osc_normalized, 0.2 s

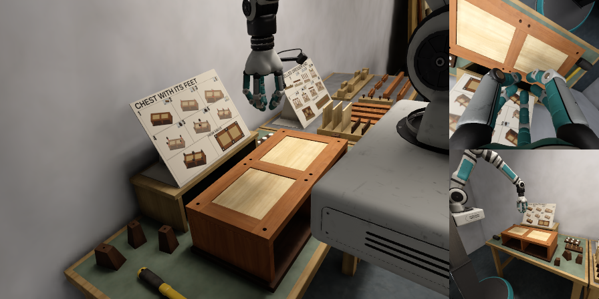R 522 -207 1149, 0 0 -100, 41 91 0, 25, tips 0 -21 146, 19 -7 146, 12 17 146, -12 17 146, -19 -7 146. Base. Camera 20 487 1457, 62 -63 -46, -75 -66 -11

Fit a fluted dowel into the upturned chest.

[-0.002, 0.010, 0.003, 0.000, 0.000, 0.000, 0.66, 0.000, 0.000, 0.000, 0.000, 0.000, 0.000, 0.000, 0.000, 0.000, 0.000, 0.000, 0.000, 0.000, 0.000, 0.000, 0.003, -0.023, 0.000]
